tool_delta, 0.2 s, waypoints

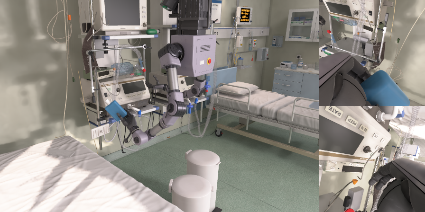R -83 469 2317, -60 -75 28, -80 52 -31, 71, tips 15 4 124, 24 90 126, 5 90 125, -15 91 122, -37 90 108. L -265 541 1587, -65 -76 -6, 6 3 -100, 25, tips 15 -20 124, 22 -60 126, 5 -60 125, -12 -59 122, -30 -58 110. Base. Camera 972, 0 30 95, 100 0 0

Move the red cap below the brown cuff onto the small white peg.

R500499505500500500492t500506500i500496500m500495500r500496500l502492501 L500500500500500500485t505448476i497531484m500513494r501509496l498503499
